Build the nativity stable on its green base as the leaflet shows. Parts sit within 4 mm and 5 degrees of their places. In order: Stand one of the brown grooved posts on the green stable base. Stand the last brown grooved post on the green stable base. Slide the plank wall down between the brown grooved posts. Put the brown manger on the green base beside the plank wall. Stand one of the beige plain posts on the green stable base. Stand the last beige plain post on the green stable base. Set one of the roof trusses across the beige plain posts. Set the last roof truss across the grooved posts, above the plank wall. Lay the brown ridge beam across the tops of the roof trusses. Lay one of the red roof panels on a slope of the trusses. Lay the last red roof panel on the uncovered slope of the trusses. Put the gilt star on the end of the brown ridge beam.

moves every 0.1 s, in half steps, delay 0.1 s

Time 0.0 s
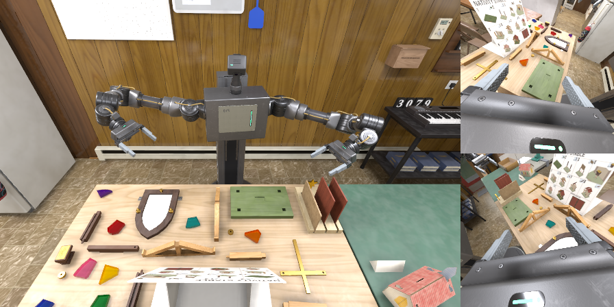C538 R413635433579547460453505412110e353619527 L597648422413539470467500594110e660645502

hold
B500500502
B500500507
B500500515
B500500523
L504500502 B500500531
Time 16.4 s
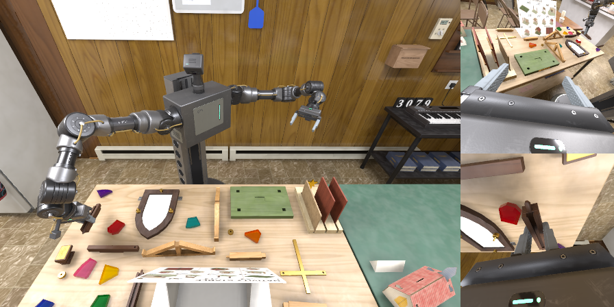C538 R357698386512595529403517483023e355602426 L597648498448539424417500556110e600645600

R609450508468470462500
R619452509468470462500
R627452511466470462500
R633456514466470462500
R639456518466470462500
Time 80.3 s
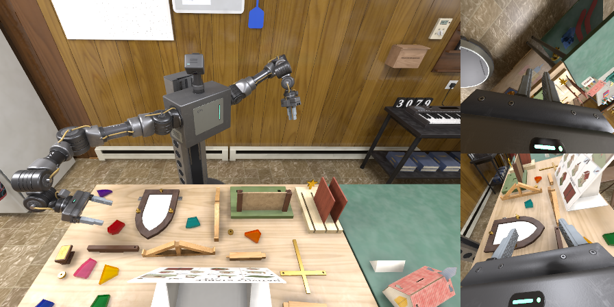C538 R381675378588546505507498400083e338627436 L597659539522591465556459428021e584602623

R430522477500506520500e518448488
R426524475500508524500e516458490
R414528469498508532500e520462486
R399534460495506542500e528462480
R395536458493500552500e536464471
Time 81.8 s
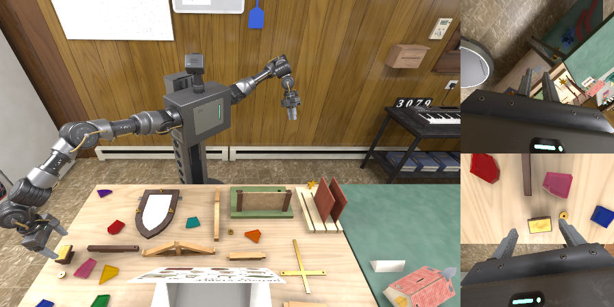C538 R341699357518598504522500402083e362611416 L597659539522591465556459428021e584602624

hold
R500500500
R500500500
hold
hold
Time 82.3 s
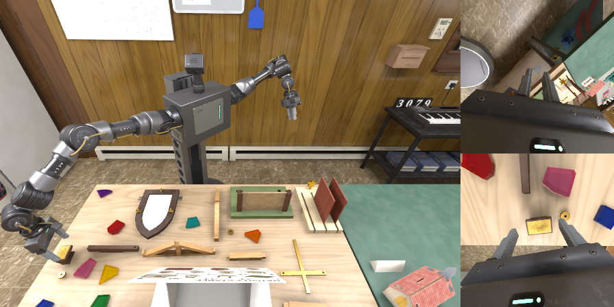C538 R340702357517598504522500403083e362613416 L597659539522591465556459428021e584602624

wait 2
R500504500500504500500
R500508498500508500500
R500512498500510500500
R498510498500508500500
R500510498500508500500
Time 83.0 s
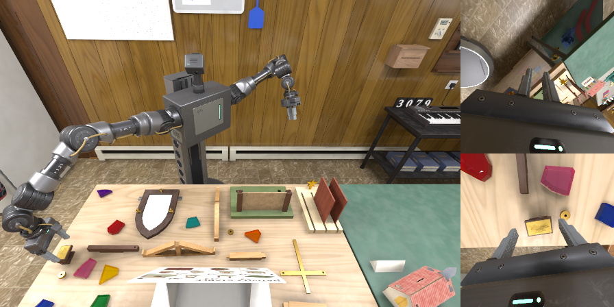C538 R340704357517598503518500402083e361614416 L597659539522591465556459428021e584602624

R500510498500508500500
R500510500
R498510500
R498510500
R498512500
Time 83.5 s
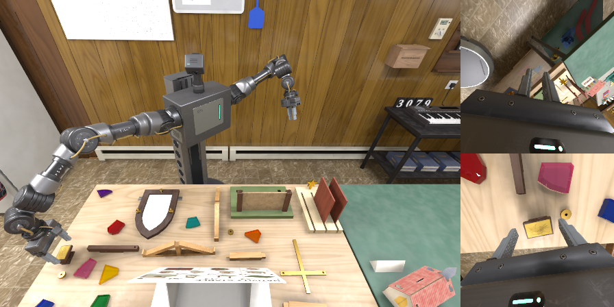C538 R340706357517598502514500401083e361616416 L597659539522591465556459428021e584602623

R498512500
R498512500
R500512500
R500512500
R500510500
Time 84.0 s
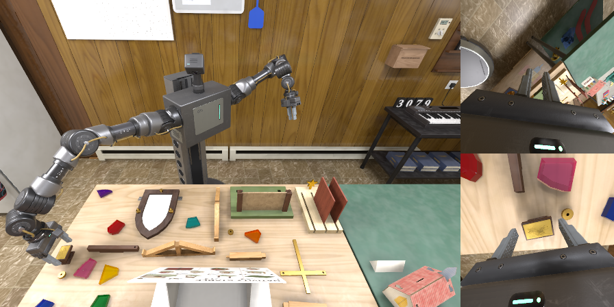C538 R340709357518598502514500401083e361618415 L597659539522591465556459428021e584602624

R498510500
R498510500
R498512500
R498512500
R498510500
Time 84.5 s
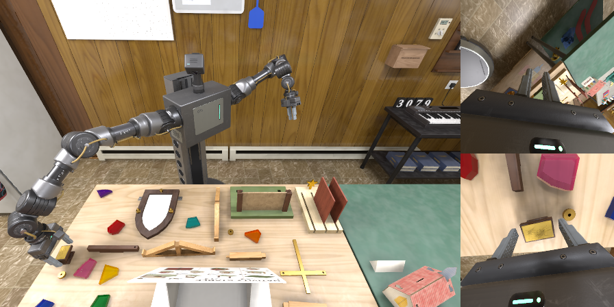C538 R339712356518598502514500401083e360620415 L597659539522591465556459428021e584602624

R498508500
R500506500
hold
hold
hold
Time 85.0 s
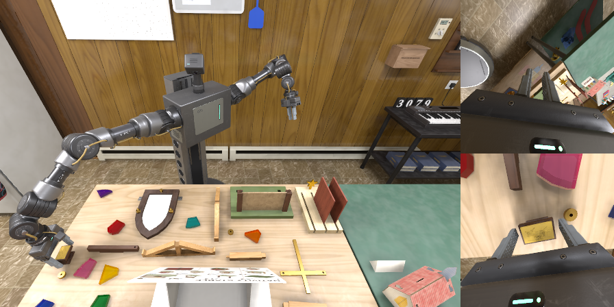C538 R339713356517598502514500401083e360621414 L597659539522591465556459428021e584602623

R500498500500500500460
R500498500500500500460
R500500500500500500460
R500500500
R500500500500500500460
R500500500500500500490
R500500500500500500490
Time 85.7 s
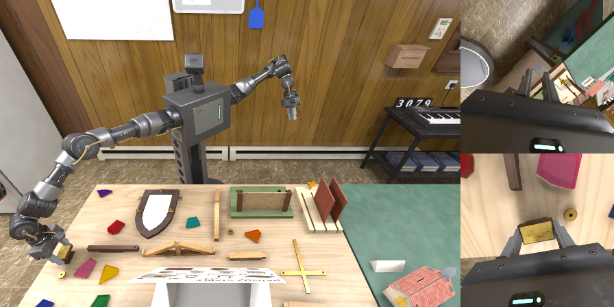C538 R339713356518598502514500401059e360621414 L597659539522591465556459428021e584602623

R500500500500500500490
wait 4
R500478500
R500454500
R500430500
R500424506500504500500
R498430512500512494500
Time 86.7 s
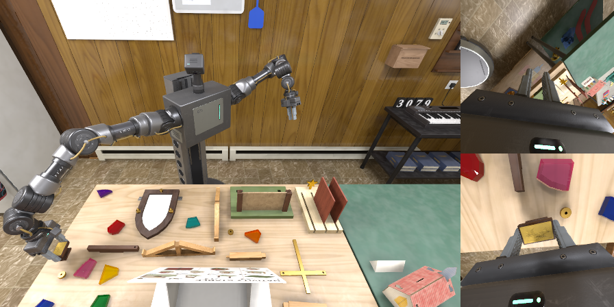C538 R339704356517598502514500401059e361616415 L597659539522591465556459428021e584602623

R494446522500522488500
R491470534500532480500
R493484542500540474500
R501492550502544468500
R511494552505546466500
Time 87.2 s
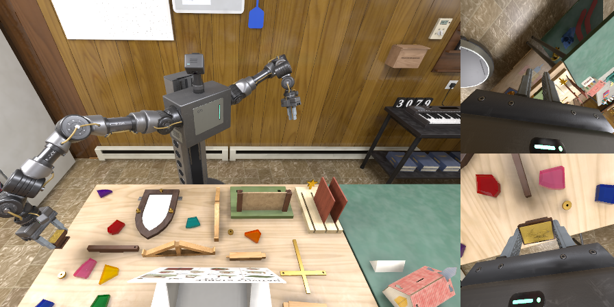C538 R338694365534594495485500401059e349609428 L597659539522591465556459428021e584602623

R523492552507544464500
R533490552509542462500
R547488555513540458500
R561488555515536456500
R577486557519532456500
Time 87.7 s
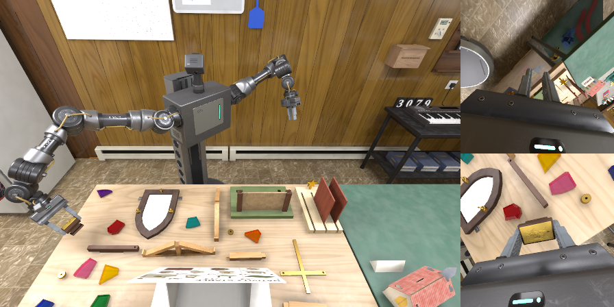C538 R347693378559579486454518413059e333614449 L597659539522591465556459428021e584602624

R593484557521530456500
R609480558525524456500
R621478558525520458500
R627478554525512462500
R633480552524508468500
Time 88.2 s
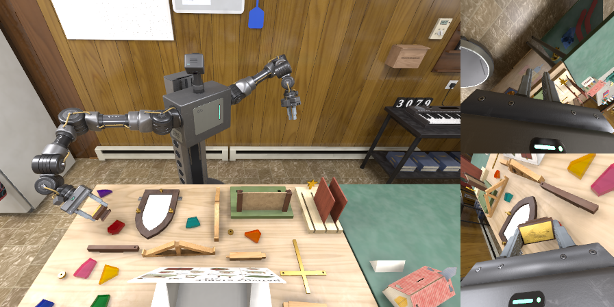C538 R373689392580558485450551430059e323628468 L597659539522591465556459428021e584602623

R635480548524504472500
R635480546524502478500
R635480542522498482500
R633482540520496486500
R635482540520494490500
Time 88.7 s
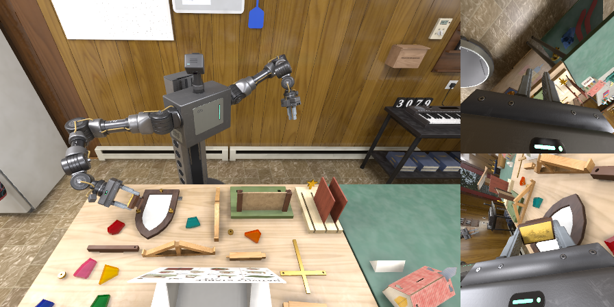C538 R406685404589545495460572444059e322642469 L597659539522591465556459428021e584602623

R635484540520494494500e517530446
R635484540520494498500e523524430
R635484538518494500500
R633486538518494504500
R633488538518494508500
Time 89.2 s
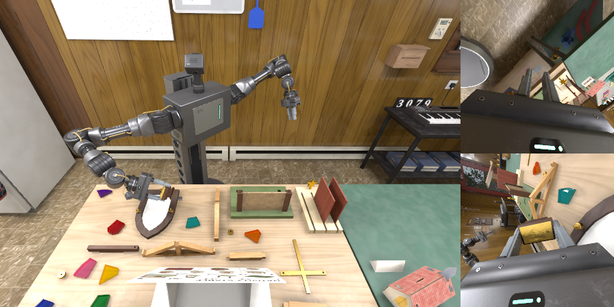C538 R436682413590544506464581454059e326646457 L597659539522591465556459428021e584602623

R633488538518494512500
R635488538516494516500
R633488538514496518500
R631490538514498522500
R631490540514500526500
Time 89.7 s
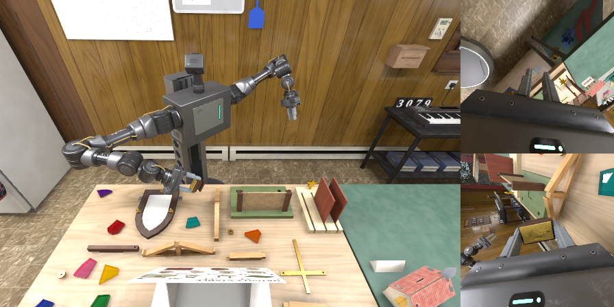C538 R471679423582555517453581465059e352638419 L597659539522591465556459428021e584602623

R629490540512500530500e678440387
R629490538509504534500e699424407
R627490536507506540500e711412431
R626492534505510544500e723410461
R624492532503514548500e728404493
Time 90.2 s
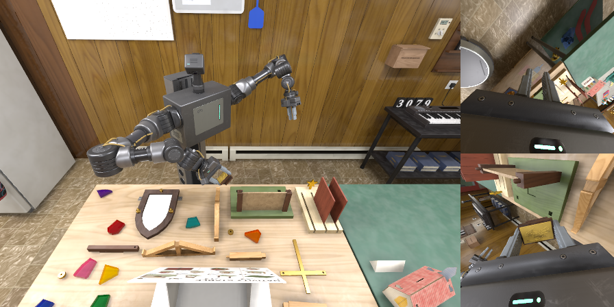C538 R503677432562575521430566473059e401621398 L597659539522591465556459428021e584602623

R618494526497518550500e726404525
R610496518493520552500
R596498507487520552500
R586498499481522550500e685428599
R574500487475524544500e666440615
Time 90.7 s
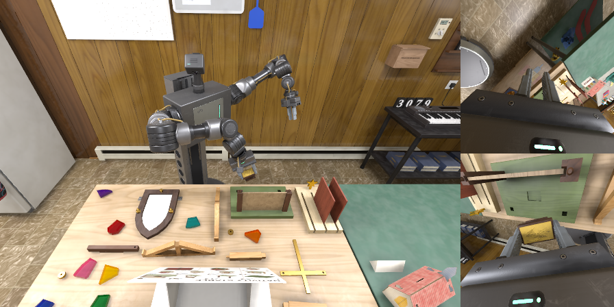C538 R526677435531595510407532483059e443604407 L597659539522591465556459428021e584602623

R566506479471524540500e652452626
R552520477472520532500e626478616
R538536477474516524500e601504592
R520564480482510514500e567532549
R510584486490504506500e544552513
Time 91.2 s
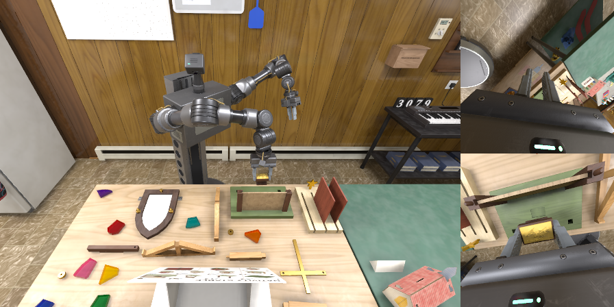C538 R541683430501599484400501498059e480597436 L597659540522591465556459428021e584602623

R502600492e526562490
R500598498e518568480
R498576502e512556482
R500546502500500500500
R500520500
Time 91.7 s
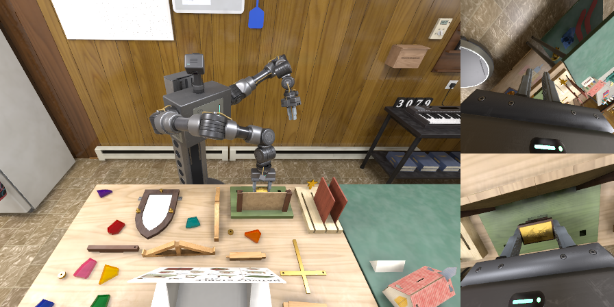C538 R541702430501598483400500498059e484609433 L597659539522591465556459428021e584602623

R498510500
hold
hold
hold
R500500500498500500500
R498502500494500502500
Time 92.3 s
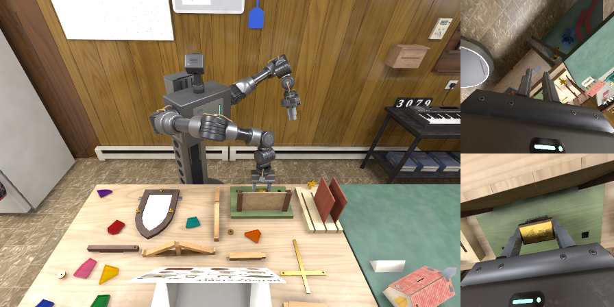C538 R541704429500598482400500498059e485611433 L597659539522591465556459428021e584602624

R498506500490500504500
R498506502490500506500
R498506502490500506500
R498506500490500506500
R498508500492500504500
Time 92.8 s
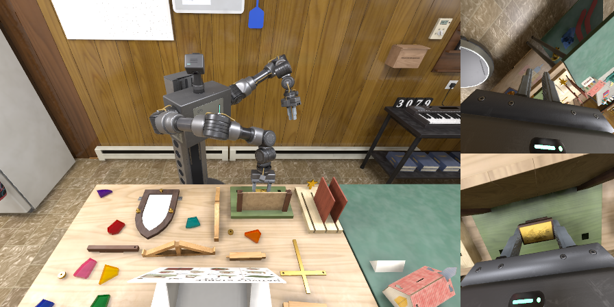C538 R541706430496597474400496498059e489612438 L597659539522591465556459428021e584602623

R500510500
R500508500498500502500
R502506502
R502502506
R504500506
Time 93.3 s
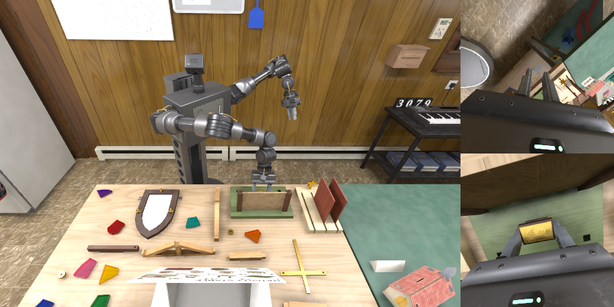C538 R541707430495596472400494498059e491614439 L597659539522591465556459428021e584602623

R504500504502500498500
R502500500506500496500
R500502500512500492500
R498502498512500492500
R498504498512500492500
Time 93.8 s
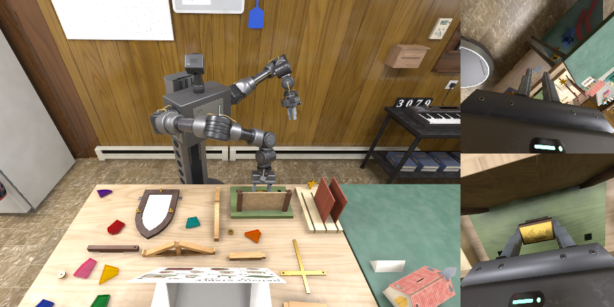C538 R541708430498597477400497499059e489614437 L597659539522591465556459428021e584602623

R498504498508500496500
R498504498506500498500
R498506498
R498506498
hold
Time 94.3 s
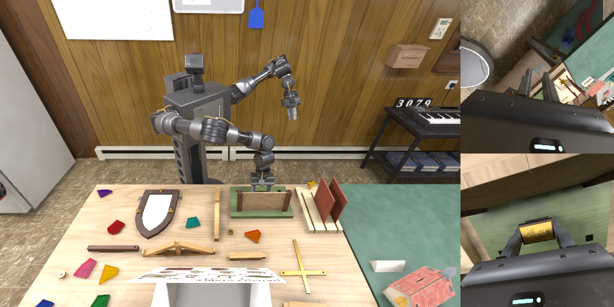C538 R541709430500598482400500498059e486615432 L597659539522591465556459428021e584602624

hold
hold
R498502500500500500516
hold
hold
hold
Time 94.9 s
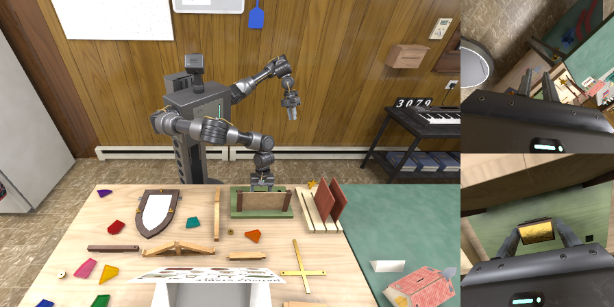C538 R541709430500598482400500498075e486615432 L597659539522591465556459428021e584602624

hold
R500498500
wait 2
R500500500
hold
R500490502
R500474504
R500454508
R500438510
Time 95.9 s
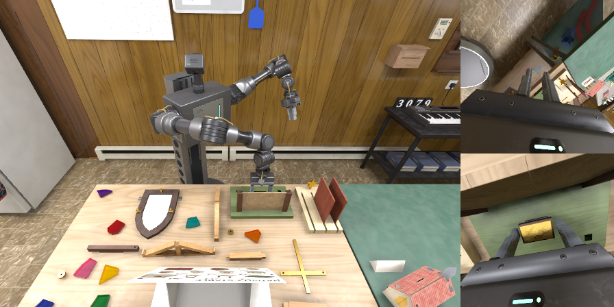C538 R541706430500598482400500498075e485612433 L597659539522591465556459428021e584602623

R500428510502504498500
R502422504508510494500
R502420494516520490500
R502418480522530486500
R499422464526538484500
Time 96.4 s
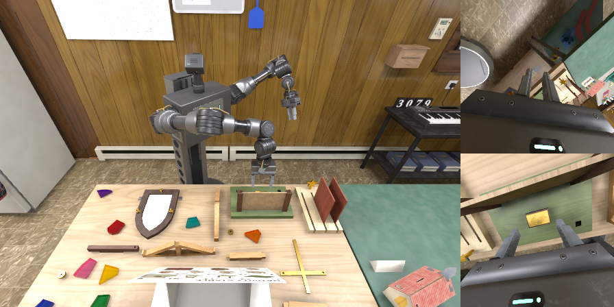C538 R541690431503599487400503505075e481604432 L597659539522591465556459428021e584602624

R493432450530542482500e437482451
R485446438530544482500
R477460426528546482500
R469474414526548484500
R461490403524550486500
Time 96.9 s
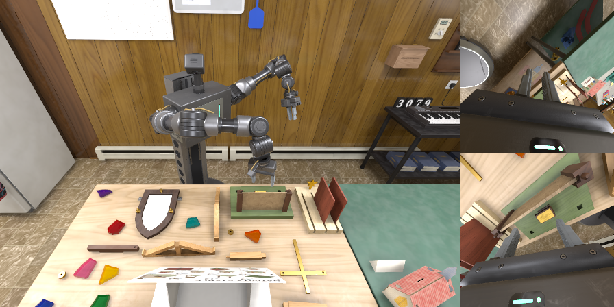C538 R538674417518598509412512545075e462602417 L597659539522591465556459428021e584602624

R458506399522550488500
R454518393520552488500
R450532389520552488500
R446542389516552488500
R446554393514550488500
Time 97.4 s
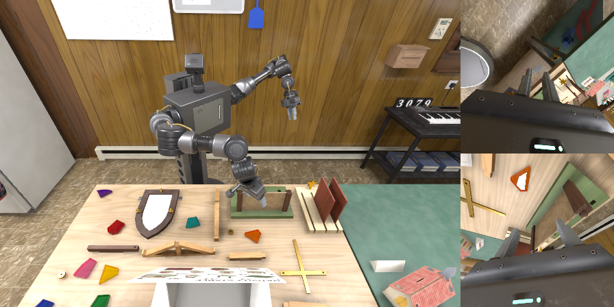C538 R527677391533593515441508580075e445613404 L597659539522591465556459428021e584602624

R444564395512550490500
R445572401510548490500e436560471
R447578409508548492500e442558477
R453584419508546492500e448560481
R463586431506540492500
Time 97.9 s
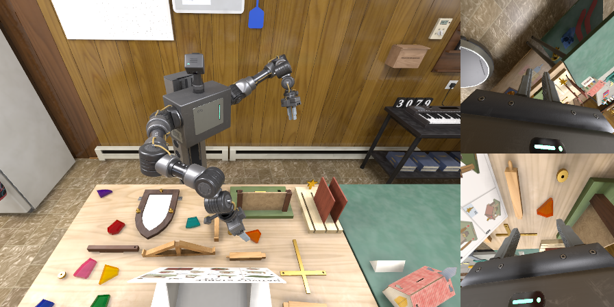C538 R514694367545589507479503598075e430627398 L597659539522591465556459428021e584602624

R477574450504530494500
R490550472502518496500
R500526490500510498500
R500510498
hold
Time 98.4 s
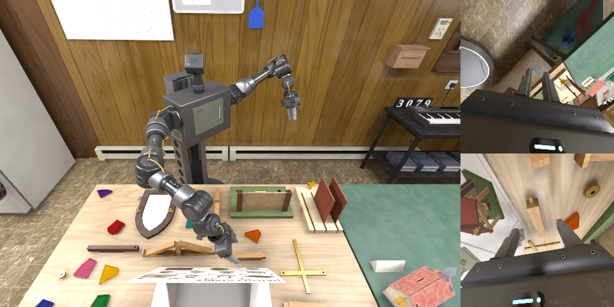C538 R510707358550587501498500600075e427636397 L597659539522591465556459428021e584602624

R500498500
hold
hold
hold
R500500500500500500462
R502504500
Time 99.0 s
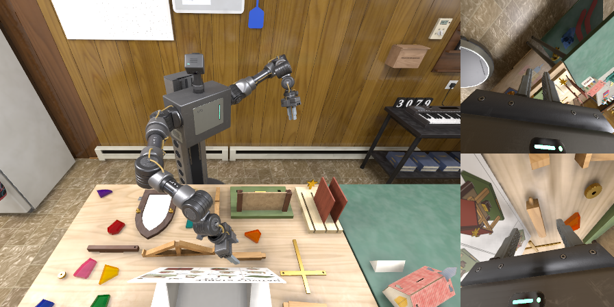C538 R510708358550587500498501600074e427636397 L597659539522591465556459428021e584602623

R504506500500498500500
R506508502
R506508502
R506510500502498498500
R506508500
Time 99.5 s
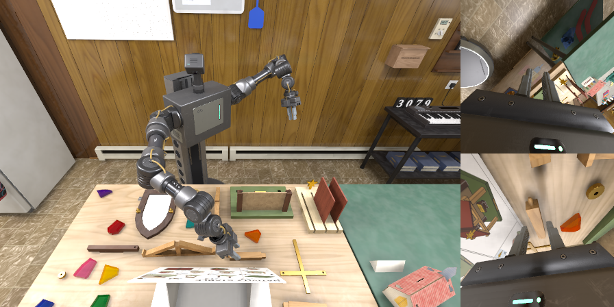C538 R511709358550587501497501600037e429637397 L597659539522591465556459428021e584602623

R506510500
R506510502
R506510500
R506510500
R506510500
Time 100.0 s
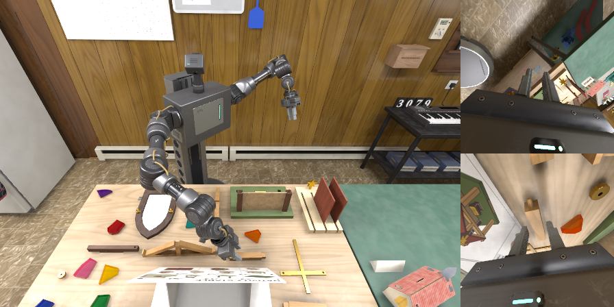C538 R513712358550586502496500600037e431639397 L597659539522591465556459428021e584602623

R506510500
R506508500
R504510500
R504510500
R504510500
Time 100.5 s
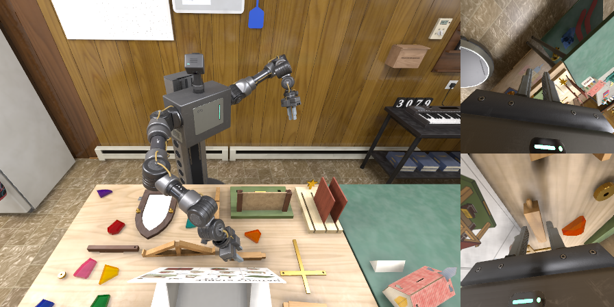C538 R514714358550586502496500600037e433640397 L597659539522591465556459428021e584602623

R506510500
R506510500
R506510500
R506508500
R504508500
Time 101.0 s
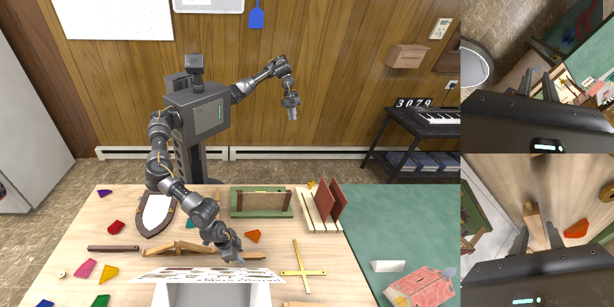C538 R515717358550586502496500600037e435642398 L597659539522591465556459428021e584602623

hold
R502502500
hold
hold
hold
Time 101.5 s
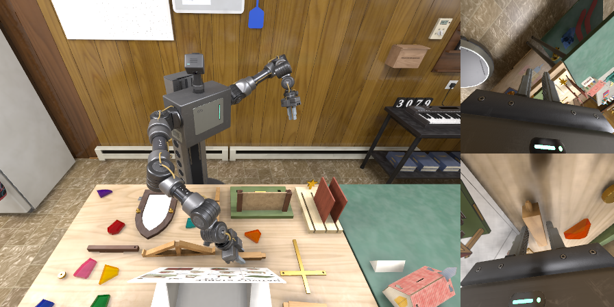C538 R516718358550586502496500600037e436642398 L597659539522591465556459428021e584602623

R500500502500500500463
hold
hold
hold
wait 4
R500482500
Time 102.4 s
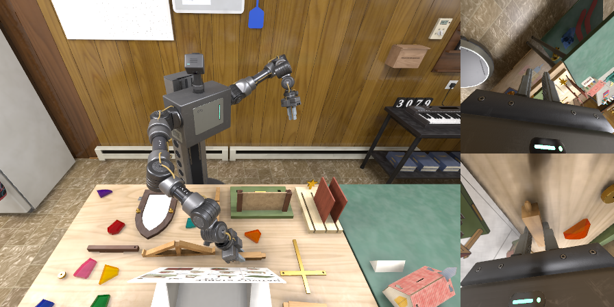C538 R516718358550586502496500600023e435642398 L597659539522591465556459428021e584602623

R500462500498498500500
R502440500494494500500
R504430502488488500500
R510422506478480500500
R514420508470472500500
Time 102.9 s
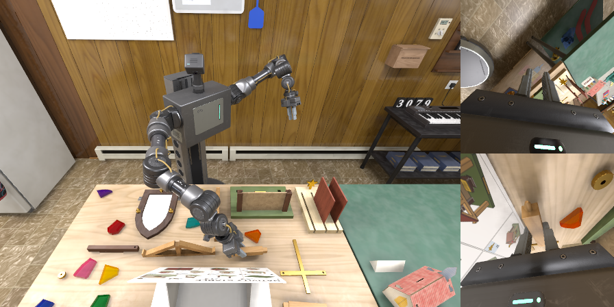C538 R516706358550586500491505599023e434636398 L597659539522591465556459428021e584602623

R518420514464464499500e484442502
R522422518462462499500
R524426524462460499500
R526428526460460499500
R528432530460460499500
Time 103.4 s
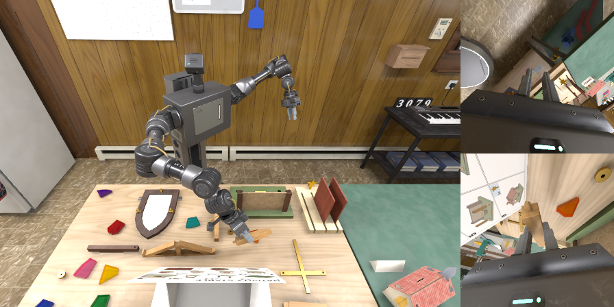C538 R522686363553584488459538583023e429621398 L597659539522591465556459428021e584602623

R529432534460460497500
R533436539460460497500
R533440541460460497500
R535444545460460499500e502460512
R535446547462460499500
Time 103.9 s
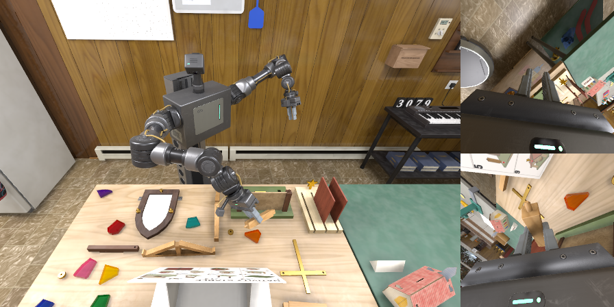C538 R529672371559578480439560552023e428614400 L597659539522591465556459428021e584602623

R535450551462460499500
R537454553460460497500
R537460557460460497500
R537464557460460499500
R537468557460460499500
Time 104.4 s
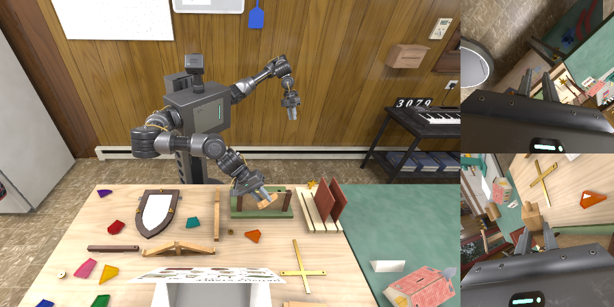C538 R539659386568569476429570501023e430606403 L597659539522591465556459428021e584602623

R537470559460460499500e516476512
R539474563460460497500e516478512
R537478563460460497500e518482510
R537484563460460497500e520490508
R535488561462460499500e522492508
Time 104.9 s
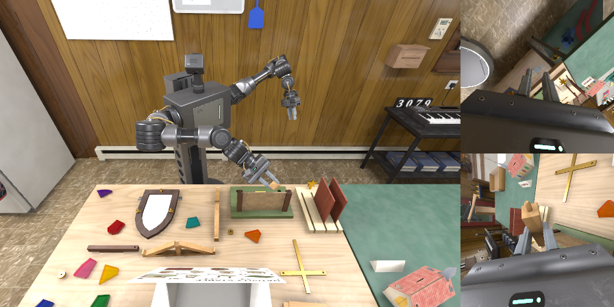C538 R547654399576561478436565459023e434601405 L597659539522591465556459428021e584602623

R535496563462460499500e524494508
R535498565460460499500
R533504563460460497500
R531508562460460497500
R529516560460458499500
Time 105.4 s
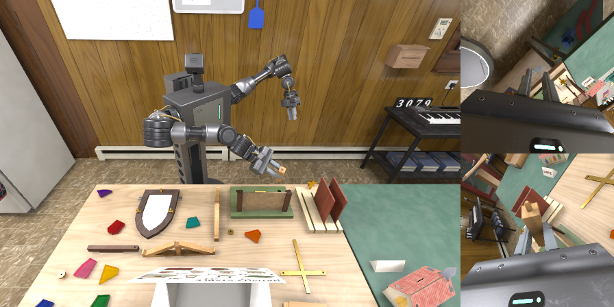C538 R557654416583554486460542418023e441600408 L597659539522591465556459428021e584602623

R529518558460460499500
R527526558460460499500e532508508
R527530558462460497500e532510508
R525540558466464497500
R523552558470468498500
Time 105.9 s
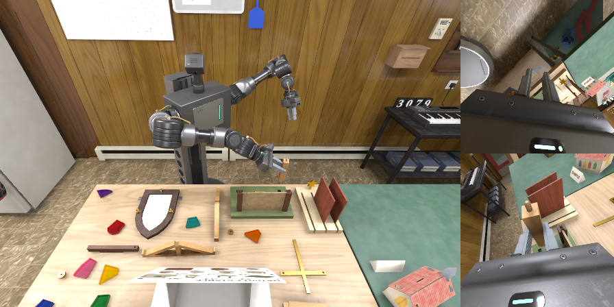C538 R564660430587550497490512401023e449603409 L597659539522591465556459428021e584602623

R521574558478478500500
R521588556486486500500
R517600550e554560507
R511596538
R504570522
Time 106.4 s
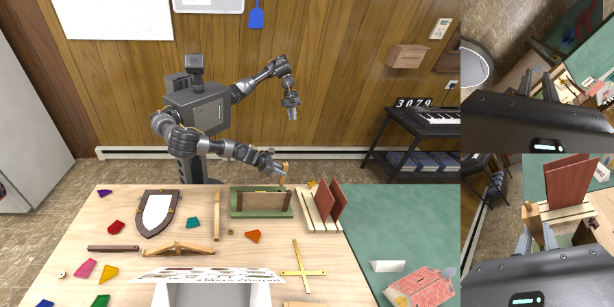C538 R568681443587550502502500400023e461616411 L597659539522591465556459428021e584602623

R500540508
R500516502
R500508500
hold
hold
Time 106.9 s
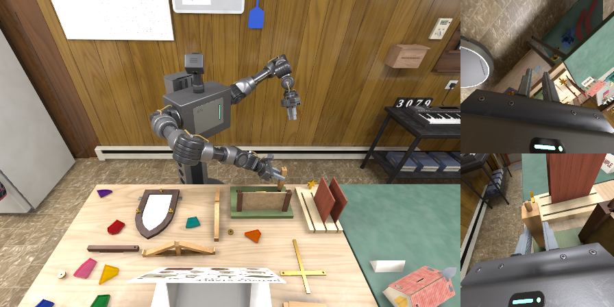C538 R569687444587550502502500400023e463620411 L597659539522591465556459428021e584602623

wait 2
R498502500
R498506502
R498510502498500502500
R500512502
R500510500
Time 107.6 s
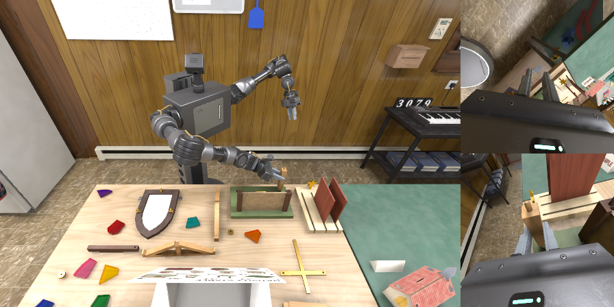C538 R568689444586550501502500400023e463621411 L597659539522591465556459428021e584602624

R500510500
R500508500
R498510500
R500508500
R498510500
